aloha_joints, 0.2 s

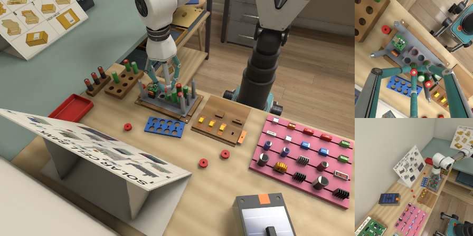R joints 94 60 -81 125 93 -97 -34, 513 -240 895, 0 0 -100, -17 98 0, 14, tips 0 -14 199, 12 6 199, -12 7 199. Torso joints 262. Base. Camera 939 54 1409, -52 -32 -79, -45 89 -7
[1.646, 1.039, -1.406, 2.189, 1.626, -1.692, -0.594, 0.08, 0.000, -0.014, 0.199, 0.012, 0.006, 0.199, -0.012, 0.007, 0.199, 0.262, 0.000, 0.000, 0.000]

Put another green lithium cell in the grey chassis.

[1.652, 1.037, -1.402, 2.188, 1.634, -1.698, -0.592, 0.09, 0.000, -0.014, 0.199, 0.013, 0.007, 0.199, -0.012, 0.007, 0.199, 0.262, 0.000, 0.000, 0.000]
